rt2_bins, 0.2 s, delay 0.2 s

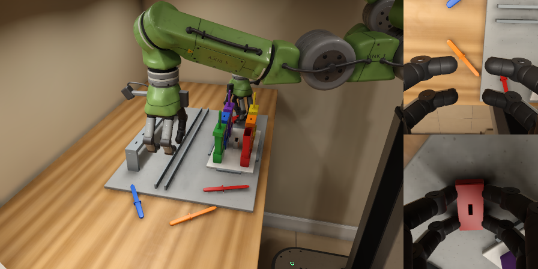R 420 -196 28, 0 1 -100, -73 68 0, 22, tips 19 -19 146, 18 18 146, -18 19 146, -18 -19 146. L 513 298 179, 0 0 -100, -1 -100 0, 24, tips 18 20 131, 18 -20 130, -18 -20 130, -18 20 131. Base. Camera 297 865 549, 21 -85 -49, -97 -24 0

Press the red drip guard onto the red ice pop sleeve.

0 123 139 167 128 110 123 242 128 128 128 128 128 128 128 128 128 128 128 128 128 128 128 128 128 128 207 128 128 128 128 128 128 128 128 128 128 128 128 128 128 128
